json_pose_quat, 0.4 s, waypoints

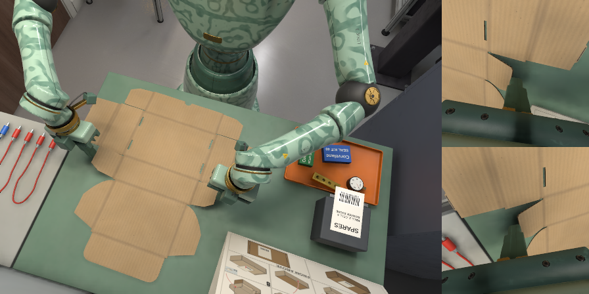R 597 -191 824, 16 20 -97, -4 98 20, 0. L 591 181 823, 19 -21 -96, 3 98 -21, 0. Base. Camera 741 188 1591, -34 -6 -94, -33 94 6
{"right": {"position": [0.597, -0.191, 0.824], "rotation": [0.081, -0.011, 0.992, 0.100], "gripper": 0.000}, "left": {"position": [0.591, 0.181, 0.823], "rotation": [0.096, 0.006, 0.990, -0.106], "gripper": 0.000}, "base": [0.000, 0.000, 0.000]}

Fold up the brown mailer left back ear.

{"right": {"position": [0.597, -0.158, 0.841], "rotation": [0.080, -0.021, 0.972, 0.220]}, "left": {"position": [0.590, 0.147, 0.842], "rotation": [0.094, 0.019, 0.970, -0.223]}}
